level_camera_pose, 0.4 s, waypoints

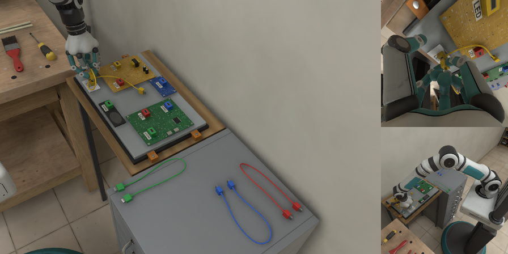R -291 778 922, 16 97 -19, 57 -25 -78, 55, tips 0 -65 147, 12 0 145, -10 -14 108, 14 -19 85, -11 0 144. Base. Camera 853, 5 74 67, 100 -6 0
R427695481516597481557475422055t500500500i500500500m500500500r500500500l500500500 B500500500

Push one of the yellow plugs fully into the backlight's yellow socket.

R427696480516597481557476422057i484502490m497496488r499502508l515501491
